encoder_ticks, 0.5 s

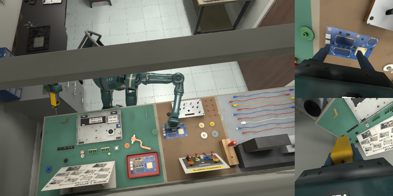R joints 116 76 -67 139 97 -105 70, 336 -289 350, 58 -8 -81, 14 99 0, 42. L joints 70 104 -87 101 -89 73 -161, 286 570 61, 0 1 -100, -36 93 1, 84. Torso joints 381. Base. Camera 676 513 1529, -38 -12 -92, -24 97 -3
3371,2916,1286,3631,3155,854,2839,42,2846,3229,1059,3201,1034,2878,213,84,381,0,0,2048

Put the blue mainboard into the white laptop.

3372,2915,1287,3631,3156,852,2840,32,2823,3219,1030,3189,1029,2829,211,84,382,0,0,2048
